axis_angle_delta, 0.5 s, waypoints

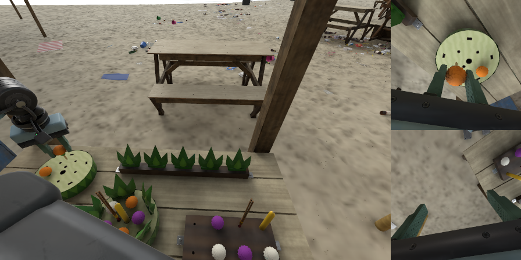R 325 -327 336, 0 0 -100, 0 100 0, 110. L 316 564 161, 6 8 -99, -82 57 0, 33. Base. Head 23 42. Camera 153 32 569, 69 29 -67, 39 -92 0

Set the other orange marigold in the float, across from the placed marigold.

right position: 0.0 0.0 0.0; rotation: 0.79 -0.61 -0.07 0.2
left position: -0.4 0.5 -5.3; gripper: 3.1
base: 0.0 0.0 0.0
